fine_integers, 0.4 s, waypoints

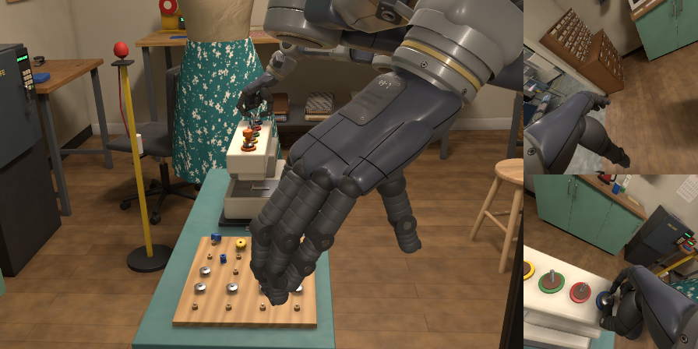R 442 -674 216, 3 13 -99, 97 -26 0, 14, tips 18 26 107, 18 65 109, 7 45 63, -10 43 56, -22 42 51. L 379 469 451, 0 0 -100, -96 -29 0, 96, tips 15 12 123, 21 -106 124, 4 -106 125, -13 -107 122, -28 -104 102. Base. Camera 437 805 661, 0 -92 -39, -100 2 -4
44192,-67360,21569,-24219,-18617,-1600,1405,1772,2596,10744,1847,6486,10857,676,4517,6295,-989,4259,5566,-2189,4188,5107,37883,46877,45141,25254,-18667,1,9600,1508,1201,12308,2108,-10567,12423,401,-10621,12529,-1252,-10689,12154,-2813,-10438,10221,0,0,0

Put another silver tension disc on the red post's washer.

44198,-66237,26090,-24164,-18740,-1570,2453,1700,1927,10652,1689,7389,10758,626,4377,7263,-977,4041,6298,-2092,3934,5595,37872,46904,45133,25243,-18658,19,9600,1508,1201,12308,2108,-10567,12423,401,-10621,12530,-1252,-10689,12155,-2813,-10438,10221,28,-50,-5
